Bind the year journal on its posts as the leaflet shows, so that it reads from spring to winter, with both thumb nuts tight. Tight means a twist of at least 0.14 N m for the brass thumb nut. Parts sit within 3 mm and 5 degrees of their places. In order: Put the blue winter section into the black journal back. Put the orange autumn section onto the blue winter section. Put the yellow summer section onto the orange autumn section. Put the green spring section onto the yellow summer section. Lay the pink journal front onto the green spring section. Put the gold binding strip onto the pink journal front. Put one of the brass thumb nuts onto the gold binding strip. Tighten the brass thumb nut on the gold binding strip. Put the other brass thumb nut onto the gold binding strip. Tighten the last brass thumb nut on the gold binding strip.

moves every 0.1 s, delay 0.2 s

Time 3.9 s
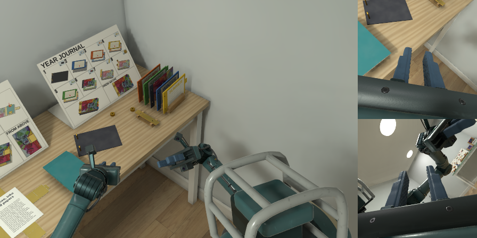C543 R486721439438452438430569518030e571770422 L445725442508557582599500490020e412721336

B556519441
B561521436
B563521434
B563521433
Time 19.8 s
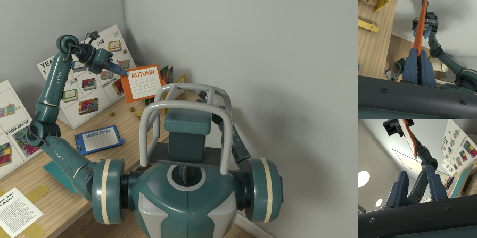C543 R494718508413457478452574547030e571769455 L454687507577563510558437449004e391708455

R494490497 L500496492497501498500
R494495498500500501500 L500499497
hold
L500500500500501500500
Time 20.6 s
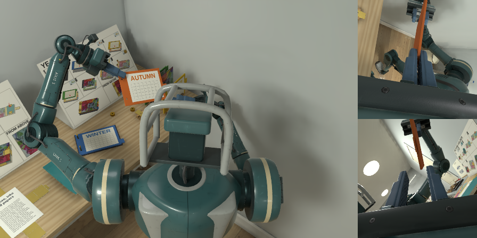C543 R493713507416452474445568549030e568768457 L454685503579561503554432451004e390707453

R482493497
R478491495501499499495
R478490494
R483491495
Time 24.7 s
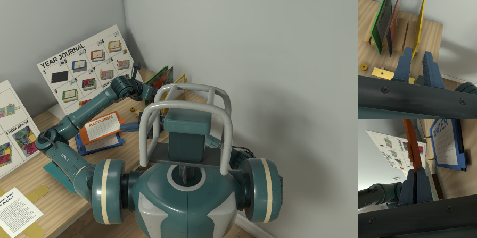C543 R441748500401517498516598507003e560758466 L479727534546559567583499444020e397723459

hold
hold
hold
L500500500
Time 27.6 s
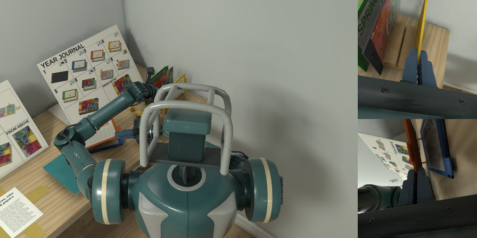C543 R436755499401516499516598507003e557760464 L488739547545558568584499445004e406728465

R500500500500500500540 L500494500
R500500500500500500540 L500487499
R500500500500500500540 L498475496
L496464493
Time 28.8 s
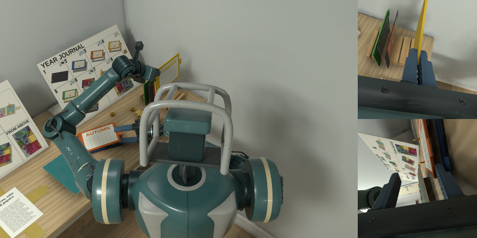C543 R439755499401517499516598507057e559760464 L479702534549560563582493443004e400711463

R531488503503498505500 L483490480487505493500
R537480507505496509477 L484490480487505493500
R543473509508495512500 L484490480487505493500
R546468510510494515500 L484489480488505493500
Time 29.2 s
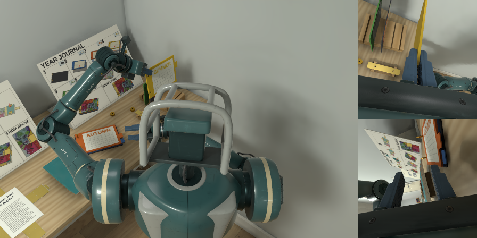C543 R451750500401510496509599511035e568763461 L472697525559565548576475441004e396710460

R548466510511494518500 L484489479488505493500
R549466510512495520500 L483489479487505494500
R550465510513496521500 L483488480487505494500
R550464509514497521500 L484488480487505493500
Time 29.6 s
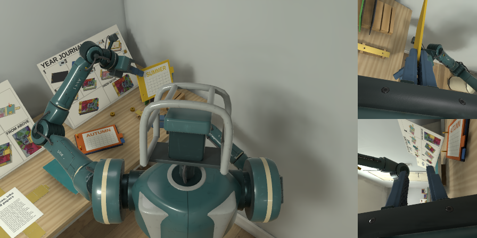C543 R471736504402487488484595526030e574767457 L465693516568566531569457442004e393709457

R548464508515497522500 L483489480487505493500
R544465506515498522500 L483489480488505493500
R530470503512499518500 L485489482489504494500
R515475501509499512500 L488491484490504495500
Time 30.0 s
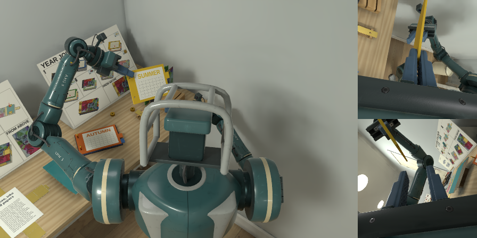C543 R491722508411461478455579543030e573768455 L458688508576563514560440446004e391708455

R502482499505499507500 L491494489493503496500
R494489498 L495497495
R494496498500500501500 L498499498
L500499499499500500500
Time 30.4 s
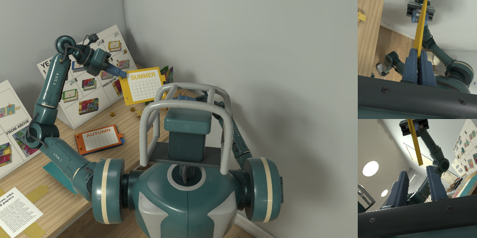C543 R494714508416452474446569548030e570767457 L454685503580560505554432451004e390708454

hold
R500500500
R499500500
R495498499
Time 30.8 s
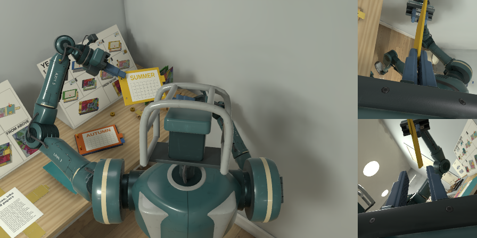C543 R493713507416452474446569548030e569767457 L454685503580560504554431451004e390708454

R490495499501499499495e492498504
R484491497502498499500
R479489497502499499495
R479489495501499499500
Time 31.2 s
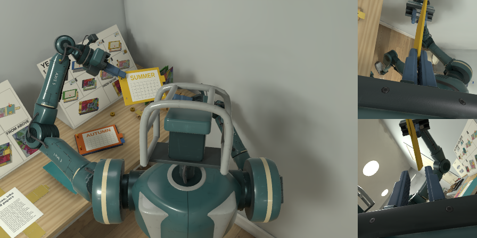C543 R489712507416453472446569548025e567766459 L454685503580560504554432451004e390708454

R483491495
R490494497
R496498499
R499500500
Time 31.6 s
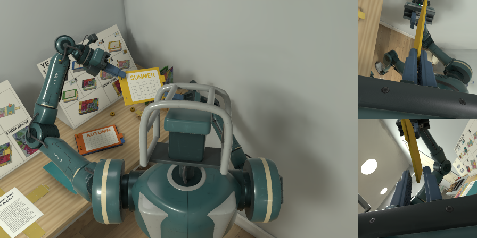C543 R482708505416454471446569549020e563764460 L454685503580560504554432451004e390708454

R500500500500500500480
hold
hold
hold
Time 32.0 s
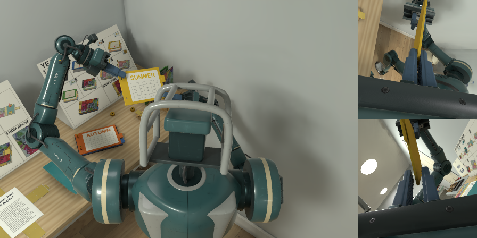C543 R482708505416454471446569549006e563764461 L454685503580560504554432451004e390708454

hold
hold
L500500500500500500516
hold
hold
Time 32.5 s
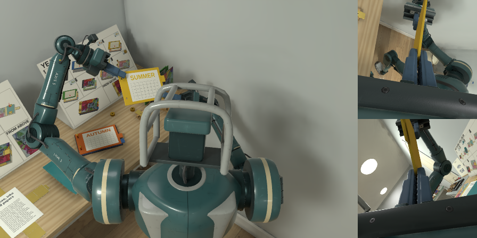C543 R482708505416454471446569549003e563764461 L454685503580560504554432452004e390708454

hold
L498498500
L494495500
R498501500 L489494501501500500500
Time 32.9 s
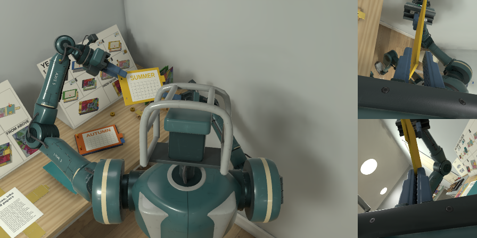C543 R482708505416454471446569549003e563764461 L454685503580560504554432452020e390708454

R496503500499501499500 L485494504502498501500
R489509499496502495500 L488502511505496502500
R481517499492502490500 L495515519509493504500
R471527499489503485500 L503529528513490507500
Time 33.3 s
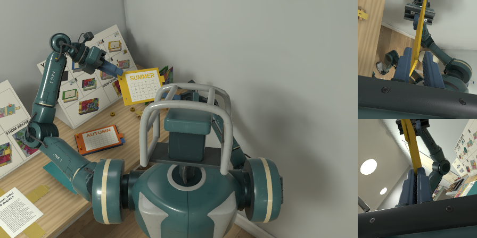C543 R481709505415455472447570548003e563765460 L449683504579561507556433451020e390707453

R461536498486504480500 L508539534516488509500
R454541497484505477500 L512545538518487510500
R454541497483506477500 L510546541520487511500
R455542497483506477500e501487512 L507544543521488512500
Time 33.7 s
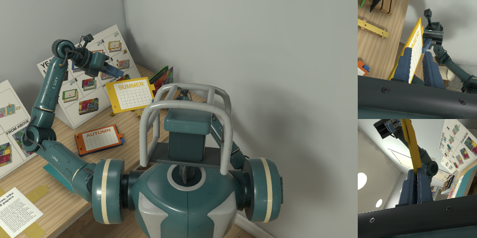C543 R468721504405472483468587537003e566765460 L451696516570565530569449448020e387713450

R458541496484505478500e496483515 L506542542521491513500
R463539497485504480500e492482516 L507542542520495514500
R469535497488504483500 L509541540518499513500
R479528498492503489500 L511537536514501510500
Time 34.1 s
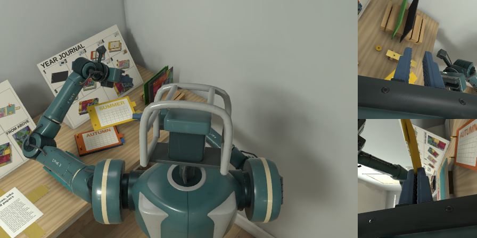C543 R450739502400502494501599517003e565759466 L454714534552562558583478449020e388720450

R489519498496502494500 L513531531509502507500
R496512500498501497500 L512524524505502504500
R498505500499500499500 L509515515
L505507508
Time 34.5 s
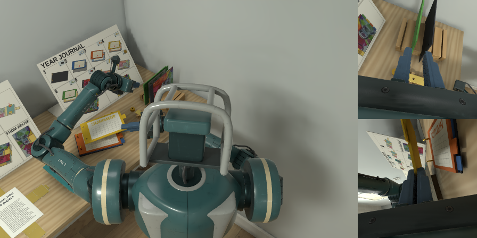C543 R442749502401516498516598507003e562756468 L459728548546558568584498445020e393726455

hold
hold
hold
R497500499 L502504504
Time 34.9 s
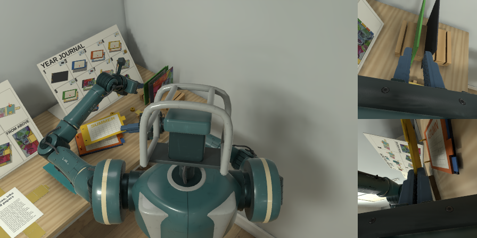C543 R442750502401517497516598506003e562756467 L460731551546557568583499445020e395727457

R494500497501499500500 L506508509
R489501495 L510513516500501501500
R486502494501499499500 L513515519
R487503495 L512514517
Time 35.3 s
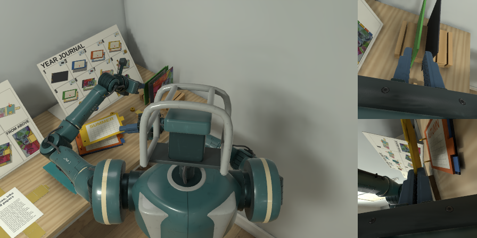C543 R440750501402517496517598507003e560756468 L463734555546558568583500444020e398728459

R491503497501500500500 L509511513
R496505499 L505506508
R499505499 L502503503500500500480
R500506499
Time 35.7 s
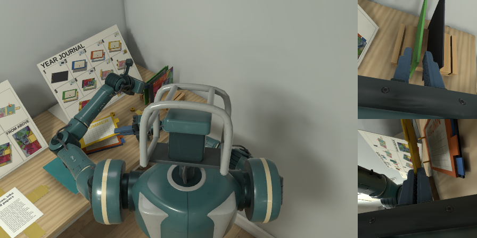C543 R436752499402518496517598509003e557756467 L467738561546558568583500444020e403730463

R500506500
R500506500
R501505500
hold
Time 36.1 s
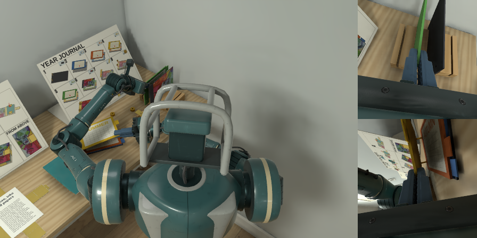C543 R436754499402518496517598509003e557757466 L467738561546558568583500444004e403730463

hold
R500500500
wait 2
R500500500500500500540 L500494500
R500500500500500500540 L499487499
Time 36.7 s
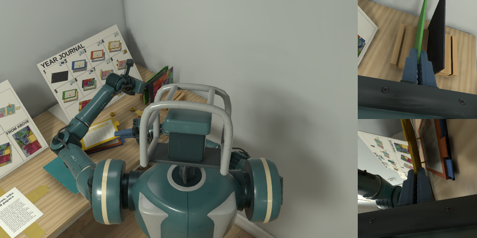C543 R436755499402518496517598509003e557758466 L467738561546558568583500444004e403730463

R500500500500500500540 L498474497
R500500500500500500532 L496463494
L492454489
L489449484
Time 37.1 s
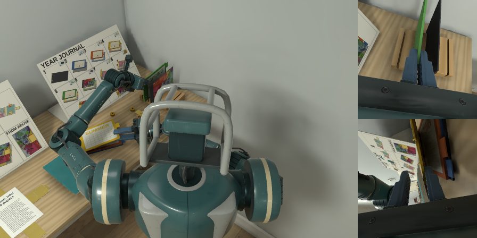C543 R436755499402518496517598509034e557758466 L466729559546558568583500444004e402725464

R503500500 L488449481500500499500
R507500499 L490450480499500498500
R513500499 L492458477496501495500
R518498499501500501495 L495466474494502493500
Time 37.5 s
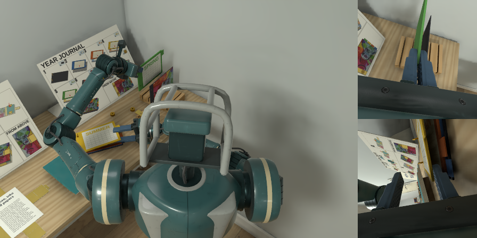C543 R437755499402518496517598508048e558758466 L461708552546558567583499444004e399717462

R525494500502500503500 L496476472491503491500e490488492
R530487501504500506486 L497481471489504490500e491491491
R536477503507500511500 L498485470488505490500
R541469504509500516500 L498487469488506490500
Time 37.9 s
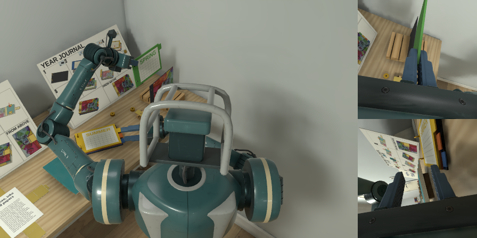C543 R447752499401513497513599511035e567760464 L459697540555559558580482442004e395711459

R546465505511499518500 L497488468487506491500
R549466507512498519500 L496490468486506492500
R551466508513497519500 L496490468486507493500
R551467509514497519500 L496491468486507493500
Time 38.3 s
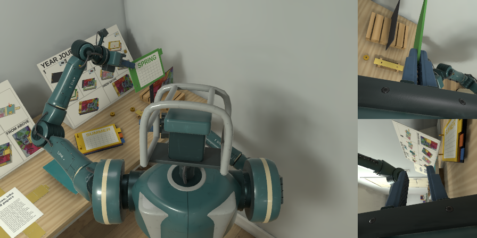C543 R465739501401489495489596525030e575768456 L458692527567561542571461441004e393710457

R551467510515496519500 L495491469486507494500
R549468511515495519500 L495491470486507495500
R542468510514494518500 L495491471486507496500
R532470508512495516500 L495492472486506496500
